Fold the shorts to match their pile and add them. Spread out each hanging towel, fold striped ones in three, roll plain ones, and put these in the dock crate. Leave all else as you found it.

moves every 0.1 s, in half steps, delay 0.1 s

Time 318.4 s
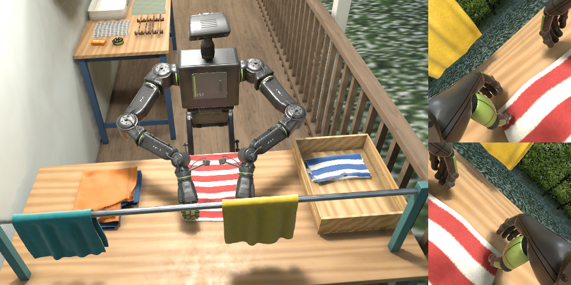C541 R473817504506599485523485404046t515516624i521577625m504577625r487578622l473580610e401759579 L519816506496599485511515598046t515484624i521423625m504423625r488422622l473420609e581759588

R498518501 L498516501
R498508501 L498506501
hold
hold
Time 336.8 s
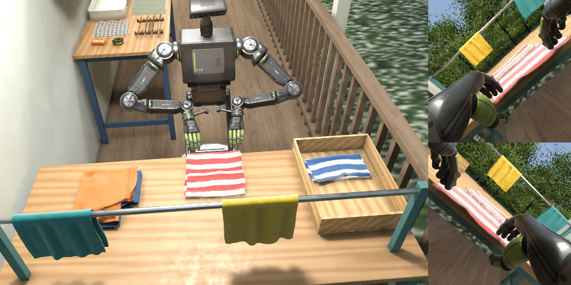C541 R470823614509581442522442422044t515517625i521576625m504577626r488577622l473578609e385783656 L516822617498581442512558581044t515482624i521423625m504423625r487423622l472422609e594782672

R501508502474500498500 L500508500474500498500
R500508492474500498500 L500508494474502498500
R501508483477500499500 L501508483475502499500
R501506477477500499500 L501506475477500499500
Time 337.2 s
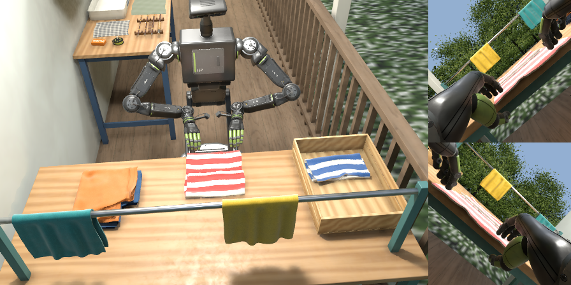C541 R470825612509569428521428434044t515517625i521576625m504577626r488577622l473578609e387787658 L516824615499569427514572568044t515482624i521423625m504423625r487423622l472422609e592785673

R502506472479500498500 L502506472480500498500
R501504470487500500500 L502504472487500500500
R502502472494500500500 L502502472494500500500
R502500479e507494487 L501498477e494496487
